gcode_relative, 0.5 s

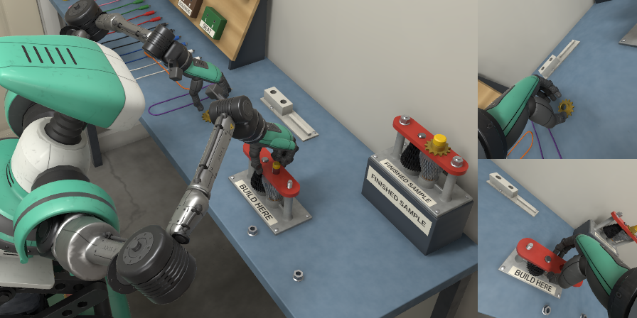R 571 -151 103, 0 1 -100, 98 22 0, 39, tips 15 20 124, 24 74 125, 6 74 125, -10 43 56, -22 42 51. L 526 164 44, 5 -1 -100, -100 5 -5, 34, tips 15 -22 124, 21 -71 125, 4 -71 125, -12 -72 122, -28 -74 109. Base. Camera 206 -1052 1001, 23 70 -67, 95 -31 1

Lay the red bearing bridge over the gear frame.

T1 G91 G1 X0.8 Y-0.3 Z27.6 A0.0 B0.0 C0.0 S44.2
T1 M100 (thumb) -1.3 -18.1 3.1
T1 M100 (index) 1.5 11.1 0.7
T1 M100 (middle) 0.6 11.1 2.1
T2 G91 G1 X0.1 Y1.6 Z-27.2
